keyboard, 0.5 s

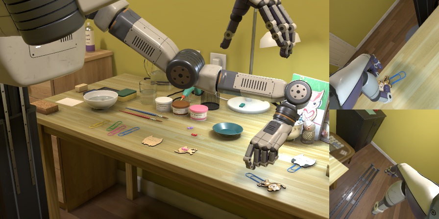R 167 142 717, 0 100 0, 86 0 -50, 96, tips 15 -12 123, 21 106 124, 4 106 125, -13 107 122, -28 104 102. L 263 527 952, -1 100 0, 81 1 58, 31, tips 16 -15 107, 16 -79 108, 6 -44 74, -10 -40 66, -22 -39 60. Base. Camera 573, 0 35 94, 100 0 0

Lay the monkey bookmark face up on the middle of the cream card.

L> a1 f32 w2 e3 x11 thumb 1 -7 -1 index 1 9 -1
